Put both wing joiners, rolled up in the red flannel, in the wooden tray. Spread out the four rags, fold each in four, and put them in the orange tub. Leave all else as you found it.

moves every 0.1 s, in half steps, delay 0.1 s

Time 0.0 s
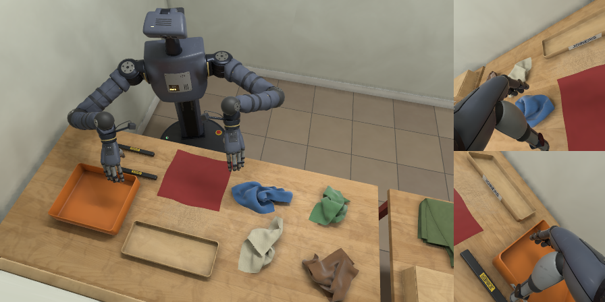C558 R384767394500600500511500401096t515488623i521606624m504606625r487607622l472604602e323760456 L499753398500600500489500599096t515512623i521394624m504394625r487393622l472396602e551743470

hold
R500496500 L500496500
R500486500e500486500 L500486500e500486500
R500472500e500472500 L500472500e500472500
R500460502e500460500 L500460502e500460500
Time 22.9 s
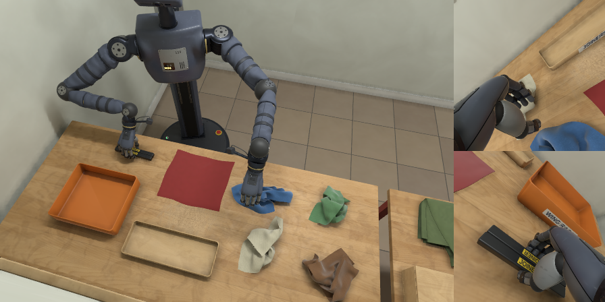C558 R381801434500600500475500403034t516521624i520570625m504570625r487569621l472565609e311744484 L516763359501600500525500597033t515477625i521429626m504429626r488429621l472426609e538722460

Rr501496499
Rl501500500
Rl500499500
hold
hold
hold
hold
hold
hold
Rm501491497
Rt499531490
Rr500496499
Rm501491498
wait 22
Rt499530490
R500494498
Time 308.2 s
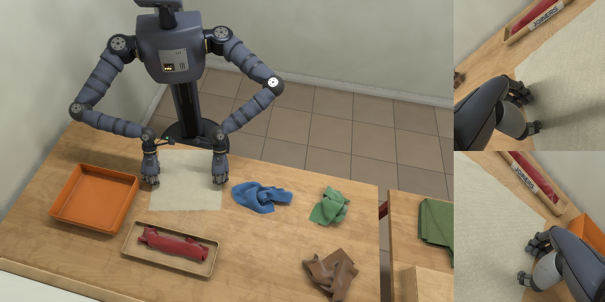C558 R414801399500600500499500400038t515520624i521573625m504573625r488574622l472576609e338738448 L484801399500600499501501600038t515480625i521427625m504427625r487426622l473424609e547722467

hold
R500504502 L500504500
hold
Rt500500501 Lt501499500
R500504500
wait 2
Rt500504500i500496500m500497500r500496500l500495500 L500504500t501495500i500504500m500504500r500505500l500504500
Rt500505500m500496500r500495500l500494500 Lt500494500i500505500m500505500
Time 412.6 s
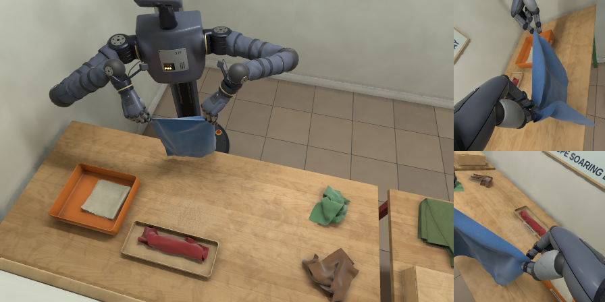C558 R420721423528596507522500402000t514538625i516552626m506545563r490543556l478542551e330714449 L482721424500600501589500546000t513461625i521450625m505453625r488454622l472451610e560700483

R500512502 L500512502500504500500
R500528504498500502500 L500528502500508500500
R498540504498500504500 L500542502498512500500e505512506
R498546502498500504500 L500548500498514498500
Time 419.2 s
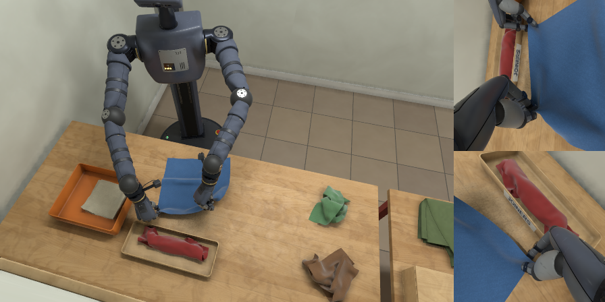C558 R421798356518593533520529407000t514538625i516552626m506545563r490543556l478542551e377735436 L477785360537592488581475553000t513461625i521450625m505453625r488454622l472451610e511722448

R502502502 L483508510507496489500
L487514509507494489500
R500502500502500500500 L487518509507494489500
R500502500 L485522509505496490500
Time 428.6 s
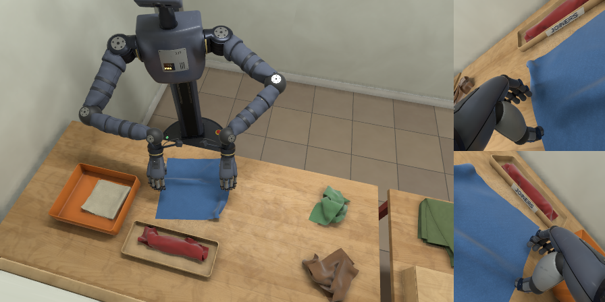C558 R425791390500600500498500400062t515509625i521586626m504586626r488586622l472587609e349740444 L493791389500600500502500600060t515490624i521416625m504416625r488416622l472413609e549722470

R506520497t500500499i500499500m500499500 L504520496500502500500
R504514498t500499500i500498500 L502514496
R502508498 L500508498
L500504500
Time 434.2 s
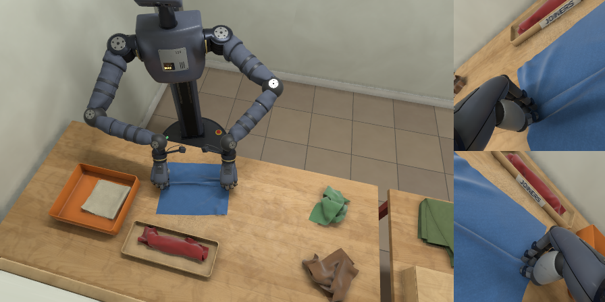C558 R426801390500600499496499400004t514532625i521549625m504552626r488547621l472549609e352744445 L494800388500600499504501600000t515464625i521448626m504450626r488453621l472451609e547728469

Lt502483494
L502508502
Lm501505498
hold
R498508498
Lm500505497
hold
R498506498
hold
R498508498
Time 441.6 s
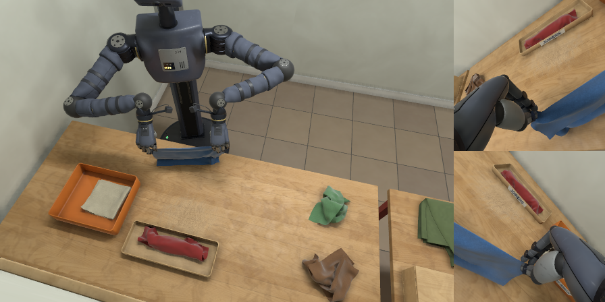C558 R417765414500600506500506400000t515536624i521550626m503551625r488547621l472549609e338728446 L484764414500600505501495600000t514462624i521451625m504451626r488453621l472451609e556709476

R499538470506500499500 L499540470508500501500
R499538468508500499500 L499538468508498501500
R501538468508500499500 L501536466508500499500
R501536466508500499500 L501538466508500499500
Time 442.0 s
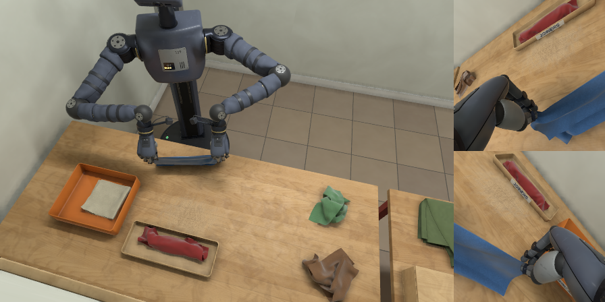C558 R417773408500599512500512401000t515536624i521550626m503551625r488547621l472549609e338732447 L484773408500599512500488599000t514462624i521451625m504451626r488453621l472451609e552713472

R499536466508500499500 L501536466508500499500
R499536466508500499500 L499536466508500499500e476510478
R499536464508500499500 L499534464508500501500e474506476
R499534462508500499500 L501534464508500501500
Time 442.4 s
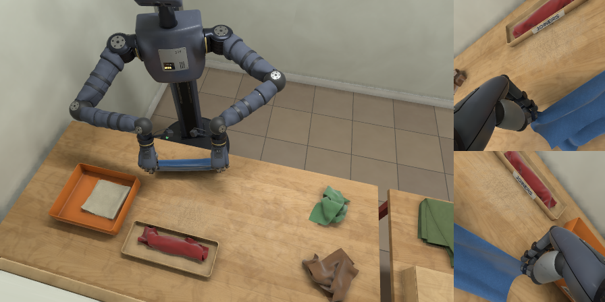C558 R417781401500598518500518402000t515535624i521550625m503551625r488547621l472549609e341734446 L484781400500598519500481598000t514462624i521451625m504451626r488453621l472451609e547716467

R501532462508500499500 L501534464508500499500
R501530462508500499500 L499532462508500499500
R499532462510500499500 L498532460508500499500
R498530460510500499500 L500530460510500499500
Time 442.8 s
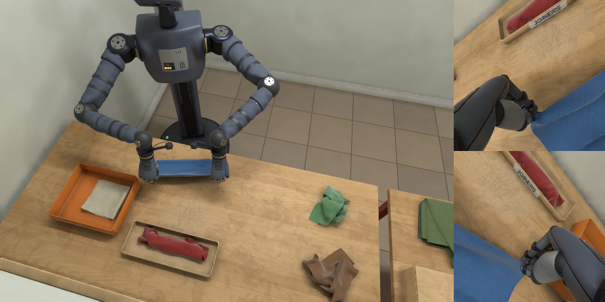C558 R417788392500597525500525403000t515535624i521550625m503551625r488547621l472549609e345736445 L484788393500597525501475597000t514462624i521451625m504451626r488453621l472451609e541719462

R498528458508500501500 L500528458510500499500
R500528458506500501500 L500528458508500499500
R500526460506500499500e533498487 L500526458506500499500
R501522462504500500500e531498489 L501522462504498500500
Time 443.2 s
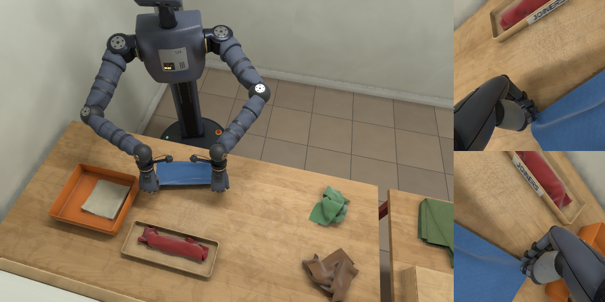C558 R417795384500595532500532405000t515535624i521550625m503551625r488547621l472549609e352738442 L484794384500595532501468595000t514462624i521451625m504451626r488453621l472451609e531723457

R499516466502500500500e527498490 L499518466502500500500
R500512474502500500500 L500512474
R498508480 L500508480500500500500
R499504490
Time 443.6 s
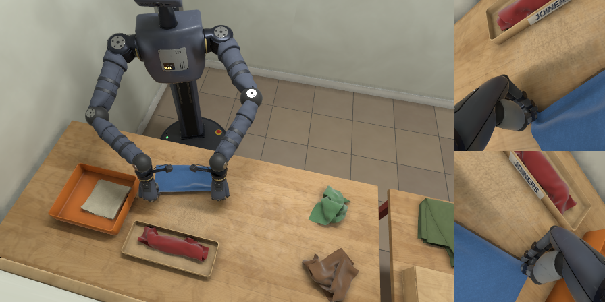C558 R417798377500594535500535406000t515535624i521550625m503551625r488547621l472549609e358737440 L484798377500594534501466594000t514462624i521451625m504451626r488453621l472451609e523726453

L500502498
R500498500
hold
Rm501496498r500501500 Lt502485495r500499500
R502498496t501505498i500501500m500505500r499509502l497508502 L502498496t501495498i500498500m500495500r499491502l498492502
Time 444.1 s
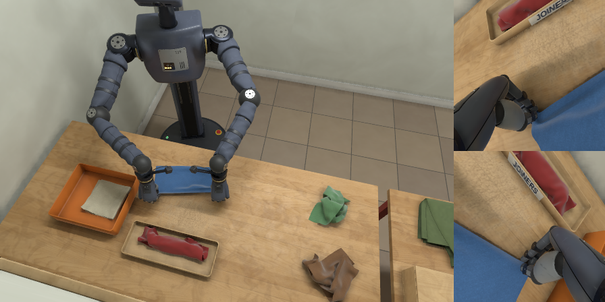C558 R417798376500594534500534406000t515535624i521550625m504551625r488547621l472549609e359737440 L484798376500594534500466594000t514462624i521451625m504451626r488453621l472451609e521726452

R501496490t500488501i500522503m500518501r499521502l497521503 L501494490t501514501i501477503m500480502r499479502l497476502
R501492486t500475501i500533501m500528501r498537501l500533500 L501490486t501528500i500469501m500469501r500464501l500468500
R501488484t500474500i500532499m500522500r500527499l502526498 L501488484t500528500i500471500m500477499r500473499l501475499
R501482486t500484499m500516499r502514498l502515498 L501482486i499482496m500485498r501485498l501487498
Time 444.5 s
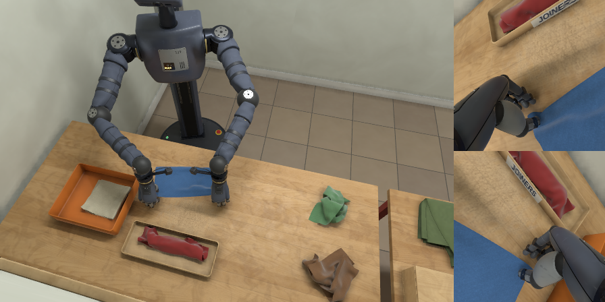C558 R417797374500594534500534406038t515520625i521572629m504573626r486576624l470575612e361737439 L485797374500594534500466594037t515479625i521428629m504427627r487425624l470423611e519726451

R503478492r502505498l502507498 L501478492m500492499r501495498l502493498
R502476498t500498500 L500476496i500496499l502496499
R500476500r500502500 L500476500
R498476500 L500474500
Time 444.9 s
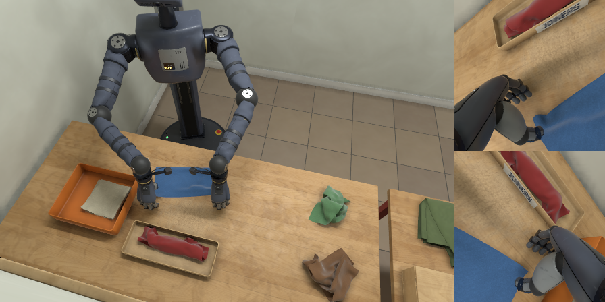C558 R417792372500594534500534406060t515509624i521584625m504584625r488585621l472586609e362735438 L485793372500594534500466594059t515491624i521416625m504416625r488416621l472413609e518724451

R500476500 L500476500
R502478500 L500478500
R500480500 L500480500
R500484500 L500484500e504486502
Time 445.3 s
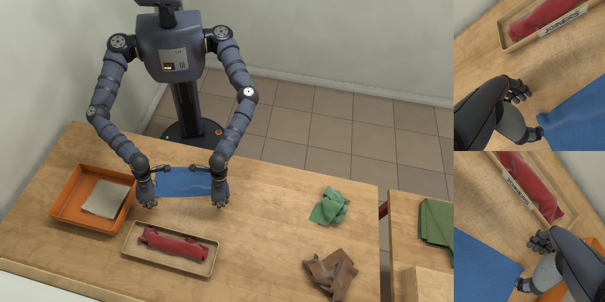C558 R417788372500594534500534406060t515509624i521584625m504584625r488585622l472586609e361733438 L485788372500594534500466594060t515491624i521415625m504416625r488415621l473413609e519722451

R500490500 L500490500e502486500
R500494502
L500498500
hold
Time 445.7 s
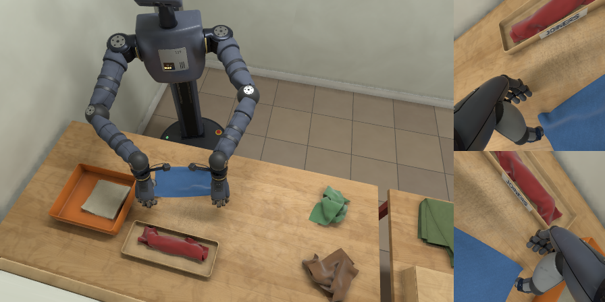C558 R417786372500594534500534406060t515509624i521584625m504584625r488585622l472586609e361732437 L485786372500594534500466594060t515491624i521415625m504416625r488415621l473413609e519720450

hold
R501500506498492498500t500505500i500495500m500496500r500496500l500494500 L501498508498508500500t500494500i500504500m500504500r500504500l500504500
R501498514496482498500t500507500i500493500m500493500r500492500 L500496518496516502500t500486500i500512500m500512500r500512500l500511500
R502494524494474499500i500497500m500499500r500493500l500495500 L498492526492524503500i500512500m500512500r500512500l500511500
R503492530494470497500t500502500i500497500m500497500r500498500l500496500 L499492530490528503500t500498500i500501500m500500499r500505500l500505500
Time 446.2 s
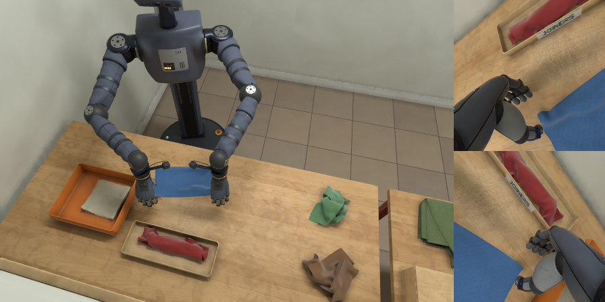C558 R417786373499595533506533406052t515513624i521580625m504581625r488581622l472581609e359732438 L485786374502594533506467594049t515485624i521420625m504421625r488420621l473418610e522719452

R503492530492466497500t500504500i500495500m500495500r500495500l500495500 L499492532490532505500t501495499i500502499m500501499r500504500l500504500
R503494532492464497500m500495500r500496500e463498513 L497492534492534505500t500498500i500504500m500503500
R503494532494462497500t500504500m500496500 L497492534492534503500i500504500m500504500
R501492532494462497500t500503500m500499500 L499492534490534503500t500502501i500499501m500499501
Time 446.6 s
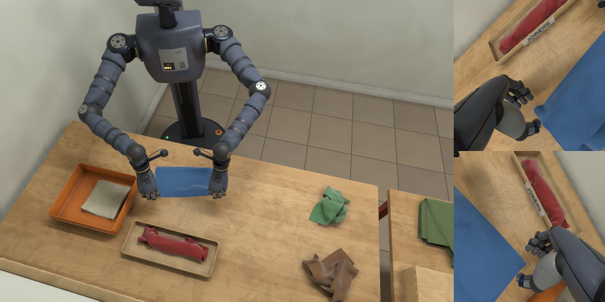C558 R418784380493596526530526408043t515518624i521575625m504576625r488575622l472576609e351733441 L484784380506597525529474592036t515477624i521427625m504426625r488428621l473426610e533720457

R503492532492464495500t500509499i499496500m500497500 L499492534490536505500t500495500i500502500m500501500
R503492532492464495500t500502500i500499500m500499500 L499492534490534505500t500499500i500502500m500502500
R501494532492464497500t500499500 L497494534492534503500t500495499i500504499
R501496534492464497500i500502500 L497496532492534503500t500502500i500501500
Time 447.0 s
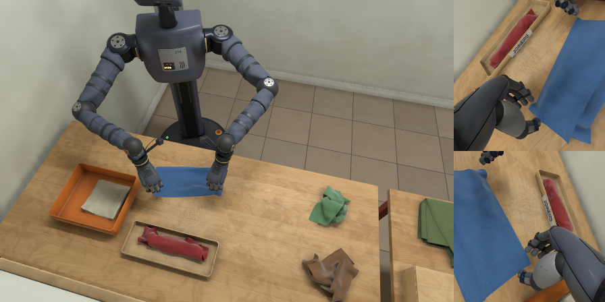C558 R418783386490598517555520419033t515524624i521572625m504573625r488574622l472576609e344733444 L484782387509598516552482583031t515475624i521429625m504428625r488429621l473427609e541720463

R501498534492464497500 L495502531490534503500
R501500534492464497500 L493508531490534503500i500499500
R501506534492464497500 L493510531492534503500
R501510534492464497500 L493508531492534503500e518506519
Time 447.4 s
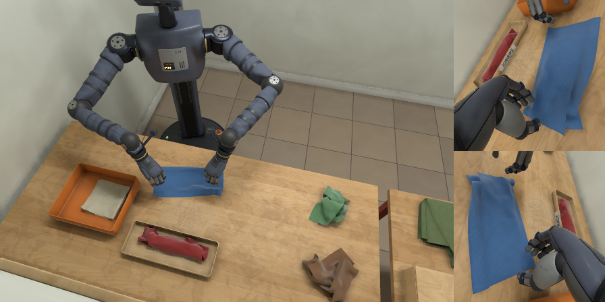C558 R418782393489599508575513436038t515521624i521573625m504573625r488574622l472576609e338734448 L483783394510599506572488568031t515476624i521430625m504430625r488429621l473427609e546722467

R501512536490464495500 L491510531490536503500e516506517
R499512536490464495500 L493510531490534503500e513508515
R499510536490464497500 L493510531490534503500
R499510534492464497500 L493510531490534503500
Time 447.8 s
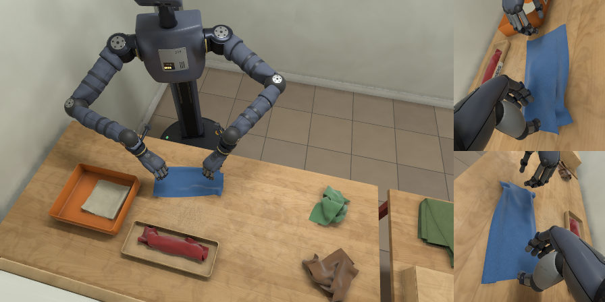C558 R419784400491600497590507458038t515521624i521573625m504573625r488574622l472576609e333736452 L481785400509600496588494548032t515477624i521430625m504430625r488429621l473427609e549724471

R499512534492464497500 L493510531492534503500
R499512534490464497500e479498516 L492510529492534503500
R499512532490468497500 L494510527492532503500
R498508526492472497500 L494508525492528501500
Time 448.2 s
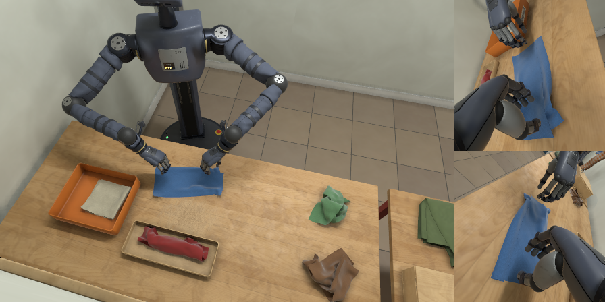C558 R419787407495599488599502483038t515521624i521573625m504573625r488574622l472576609e329736455 L479787406505599488597498524032t515477624i521430625m504430625r488429621l473427609e552727475

R500506522496478496500 L496506518494520501500
R499504514496484498500 L497504512496514502500
R499504508 L499504506498508502500
L500502502
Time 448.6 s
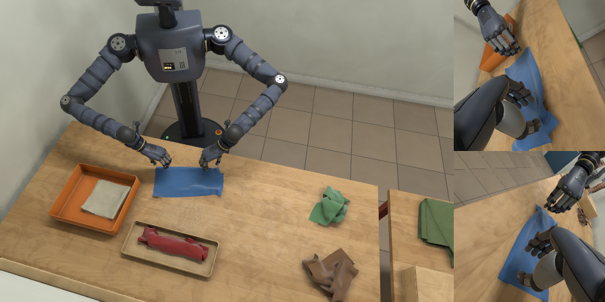C558 R418788412500598482600500500038t515521624i521573625m504573625r488574622l472576609e326737458 L478788410501598482600500508032t515477624i521430625m504430625r488429621l473427609e553729476

hold
hold
R502502500 L500502500500498500500
R502506500502500500500 L500504500502496500500
R500512500 L500508500502494500500
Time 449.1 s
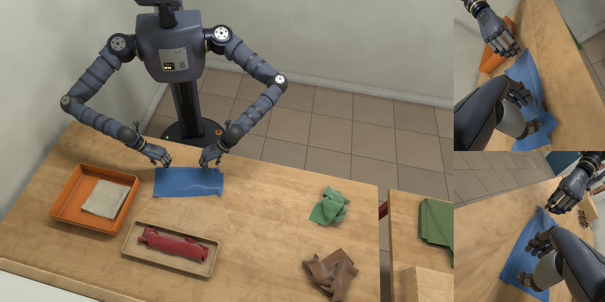C558 R419789412500598482600500501038t515521624i521573625m504573625r488574622l472576609e326737458 L478789410501598482600501508032t515477624i521430625m504430625r488429621l473427609e553729477

R500514500502502500500 L500510498500492498500
R502514500502504500500 L500510498500490498500
R502514500 L500510498502490500500
R500516500500502500500 L500512500502490502500
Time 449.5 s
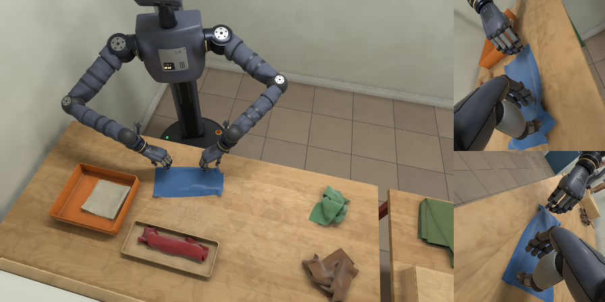C558 R419792412500599484600500499038t515521624i521573625m504573625r488574622l472576609e327738458 L478791410503598483599500514032t515477624i521430625m504430625r488429621l473427609e553729477

R500516500500502500500 L500512500500492500500
R500516500 L500514500500492500500
R500516500502502500500 L498516498500490500500
R500516500 L498518498502490500500
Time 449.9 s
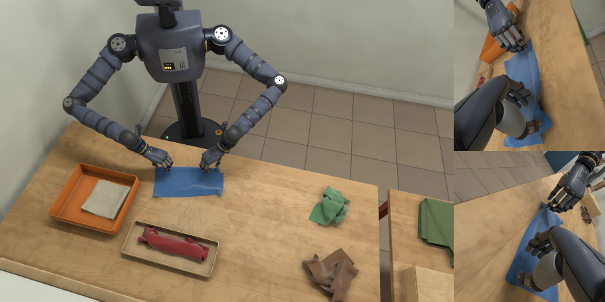C558 R419795412500599484600500498038t515521624i521573625m504573625r488574622l472576609e327740458 L478794410503599484598500521032t515477624i521430625m504430625r488429621l473427609e553730477

R502516500 L498518498502492500500e498498496
R500514500 L500518498500494500500
R500512500 L502518500
R500508500 L500518502500498500500
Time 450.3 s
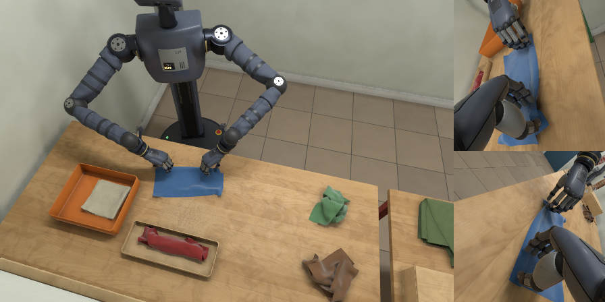C558 R419799412500599485600500498038t515521624i521573625m504573625r488574622l472576609e328741458 L478797409504599485597500526032t515477624i521430625m504430625r488429621l473427609e552731476

R502506500 L500512500
L500506500
hold
hold
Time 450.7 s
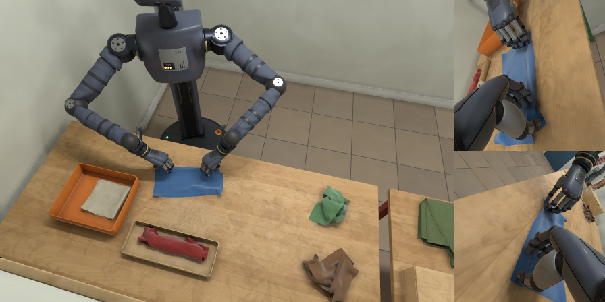C558 R419800412500599485600500498038t515521624i521573625m504573625r488574622l472576609e328742458 L478800409505599485596500527032t515477624i521430625m504430625r488429621l473427609e552732477

hold
R500500500
R500504500 L500502500
R500506500 L500504500
R500506500 L500504500
R498506498
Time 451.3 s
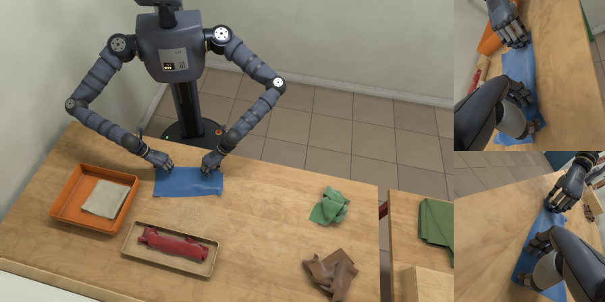C558 R419800412500599485600500497038t515521624i521573625m504573625r488574622l472576609e329742458 L478800409505599485596500527032t515477624i521430625m504430625r488429621l473427609e552732477

L500502498
L500504498
L500504498i500500501
hold
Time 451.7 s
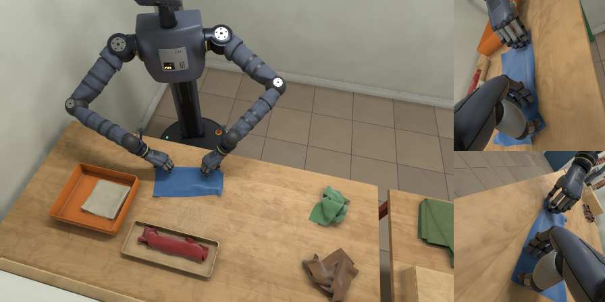C558 R419801412500599485600500498038t515520624i521573625m504573625r488574622l472576609e329742459 L478801409504599485596500527032t515477624i521430625m504430625r488429621l473427609e552733477

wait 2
R500506498t500503501i500497501m500496500r500496500l500496500 Lt500497500i500504500m500503500r500503500l500503500
Rt500504500i500496500m500495500r500495500l500494500 L500506498t500496500i500506500m500505500r500504500l500504500
R502506498t500505500i500495500m500495500r500495500l500494500 L498506498t500496500i500507499r500504500l500504500
R504508498t500506500i500494500m500495500r500495500l500495500 L498506498t500496500i500507499m500505500r500504500l500505500
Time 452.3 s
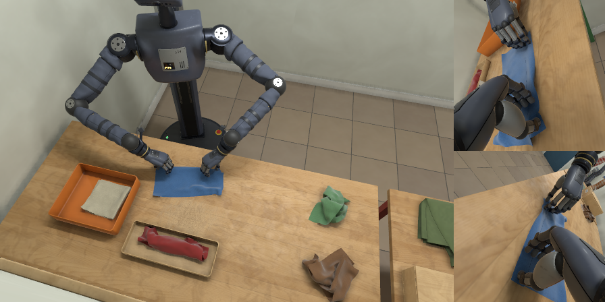C558 R419800412500599484600499498034t515522625i521572626m504570625r488571622l472572609e329742458 L478800409504599485596500527027t515475624i521433626m504432625r488432621l472429610e551733476

Rm500495500r500495500l500495500 L498506498t500496500i500506499m500505500r500504500l500505500
R502508500t500505500i500494500m500495500r500495500l500495500 L498506498i500505500m500505500r500504500l500506500
R502508500t501506500i500493500m500495500r500494500l500495500 Lt500497500i500505500m500505500r500504500l500506500
R502508500t501506500i500493500m500495500r500494500l500495500 L500508498t500496500i500505500m500505500r500504500l500506500
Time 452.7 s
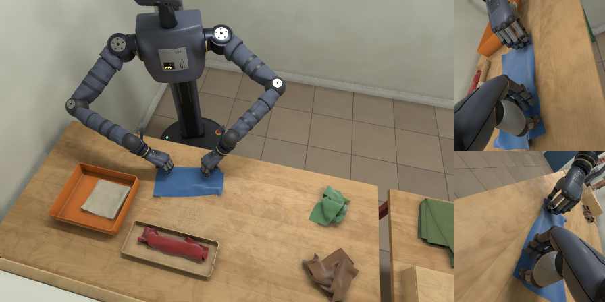C558 R421800412500599484600499498024t514527625i521568626m504564625r488565622l472565609e329742458 L477800409504599485596500527017t515470624i521439625m504438625r488437621l472435610e551733476

R502508498t500506500i500492500m500494500r500494500l500496500 L498508498i500506500m500505500r500504500l500506500
R502508498t500506500i500491499m500494500r500494500l500495500 L498508498t500496500i500506500m500505500r500504500l500506500
R500508498t500506500i500491499m500494500r500494500l501495500 L500508498t500496500i500507500m500505500r500504500l500506500
R500508500t500506500i500490499m500494500r500494500l501495500 L500508498t500495500i500508499m500505500r500505500l501506500
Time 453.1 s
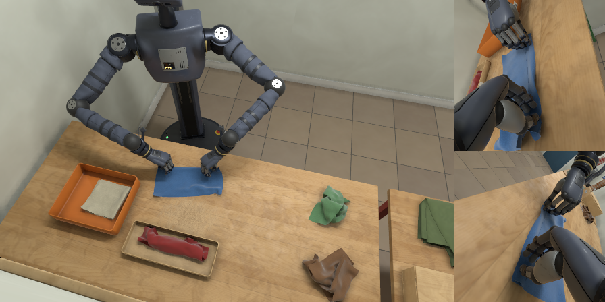C558 R422800412501599484600499498011t515534625i521562627m504557626r488557622l472560609e330743457 L476800408504599484596500527008t515467624i521443626m504445625r488442621l472443610e550733475

R500508500t500506500i500490499m500494500r500494500l500495500 L498508498t500495500i500508498m500505500r500505500l501506500
R500510500t500506500i500489498m500494500r500494500l500496500 Lt500495500i500507498m500505500r500505500
R500510500t500507499i500489497m500495499l500495500 L498508500t500495500i500503499m500504500r500505500
Rt500506499i500493498r500497499l500496500 Lt500494500r500505500
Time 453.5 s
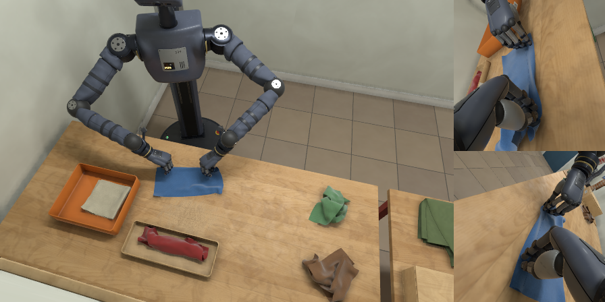C558 R423800412501599484600499497000t515541625i521555627m504550626r488550622l472553609e331743457 L475800408504599485596500527000t515462625i521449626m504451626r488448622l473450610e550733475

Rt500504498i499493498 Lt500493500r500504500
Rt501509496i499491497m501496498 Lt500493499
R496508498t501514494i498489496m501495498 Lt501494498i499504499m500502499
R496508498t502515495 L502508498t502487496i499508497m501504498
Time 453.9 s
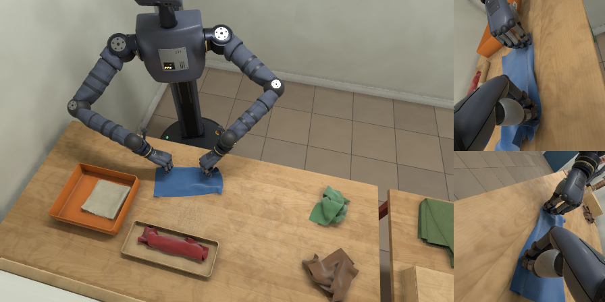C558 R423800412500599484600499497000t515543624i522551626m503548626r488547621l472549609e331743457 L475801408504599485596500527000t514459626i521450625m504452626r488453622l473451610e550733475

Rt502514495 Lt502482494i499510496m501505497
Lt502482494i499510496
Rm501495497
Ri500489496
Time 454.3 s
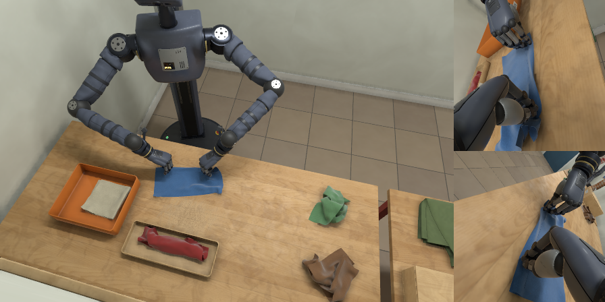C558 R423801412500599485600499498000t514544624i520551626m504548626r488547621l472549609e331743457 L475801408504599484596500527000t514456625i522451625m504453625r488453622l473451610e549733474

R496502498 L502502500502500500500
R496490498504500502500 L502488500506500499500
R498476500508500501500 L502474500508500501500
R500466500508500501500t502510496i498492497m500496498 L500466500508500501500
R500470502506500501500t502511496 L500470500506500501500
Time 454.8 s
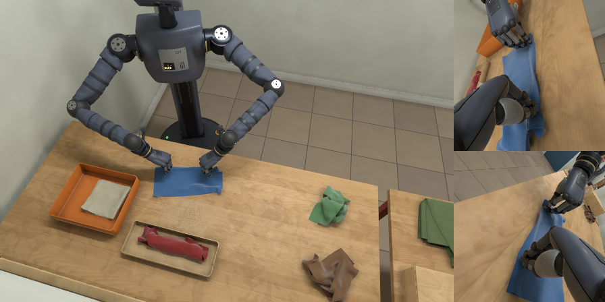C558 R422798412500599487600500497000t514544624i523550625m504548626r488547621l472549609e331742456 L475798408504599488596499526000t514455625i522451625m504453626r488453622l473451610e549732474

R500484502t502513495i497491497 L498484500
R500496500t502515494i498490496
Rt501500500i499500500m500503500r500504500l500504500 L500500500
Lt501501500i499498500m500497500r500496500l500496500
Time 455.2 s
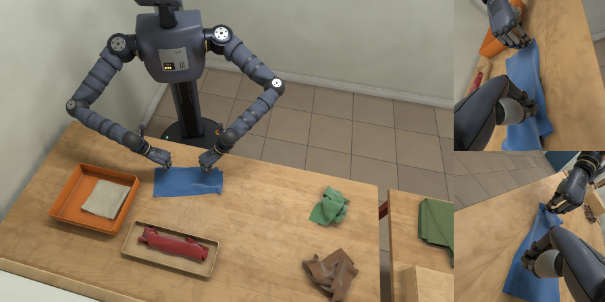C558 R423794412499600490600501497000t514544624i522550626m504548626r488547621l472549609e331740455 L475794408503600491596499526000t514455625i522451625m504453626r488453622l473451610e550731474

Rt501499501i499500500r500504501 Lt501502500
R498496500502500500500t501492501i500509502m500509501r499510502l498509502 L504496502502500502500t501509501i499492501m500490501r499489501l499494500
R494492501504502500500t501479501i500517502m499524503r499522501l498518502 L506490501504500502500t501521501i501481502m500482502r499479501l498480501
R492490501504502500500t501473500i500524500m500524500r500526500l500526500 L508484501504500502500t501526500i500477500m500473501r500477501l499477500
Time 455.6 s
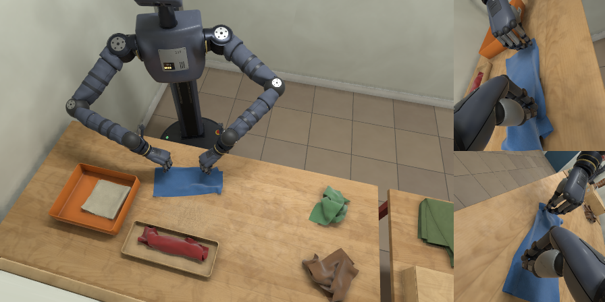C558 R422794412499600491600501497000t514541625i522553626m504553626r487553622l471555610e331740455 L475794408503600491596500526000t514458625i522447626m504448626r488448622l473447610e550731474

R492488501506500499500t500478499i500522498m501515498r501517499 L508482503504500502500t500520499i499482499m500481499r501485499l500482500
R492488501i500514498m501510498r501511499 L508484503504500502500i499489498m500489498r501490499l501490499
R494492501504502500500i500507498m500506499l501505499 L506490501r500494499l501493499
R498498500 L502496500502500500500
